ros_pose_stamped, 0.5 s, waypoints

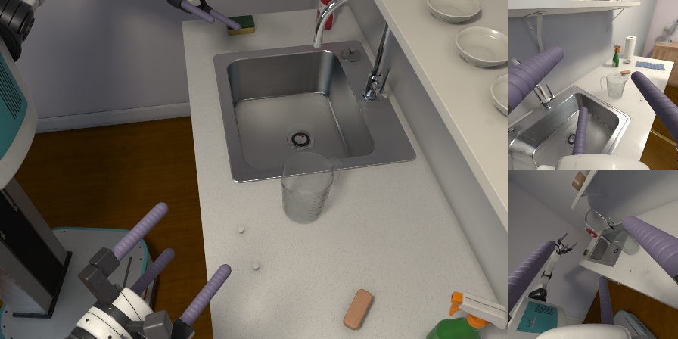R 598 -379 1319, 50 86 -7, 86 -50 -4, 116. L 607 255 1272, 80 -60 -7, -59 -80 13, 116. Camera 709 -664 1861, -3 61 -79, 100 5 0
right_pose: {position: {x: 0.5977, y: -0.3793, z: 1.3187}, orientation: {x: -0.640, y: -0.354, z: -0.585, w: 0.351}}
right_gripper: {position: 0.1160}
left_pose: {position: {x: 0.6066, y: 0.2549, z: 1.2721}, orientation: {x: 0.707, y: -0.186, z: 0.632, w: 0.256}}
left_gripper: {position: 0.1160}

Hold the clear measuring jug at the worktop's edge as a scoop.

right_pose: {position: {x: 0.5974, y: -0.3796, z: 1.3043}, orientation: {x: -0.640, y: -0.354, z: -0.585, w: 0.351}}
left_pose: {position: {x: 0.6063, y: 0.2545, z: 1.2583}, orientation: {x: 0.707, y: -0.186, z: 0.632, w: 0.256}}
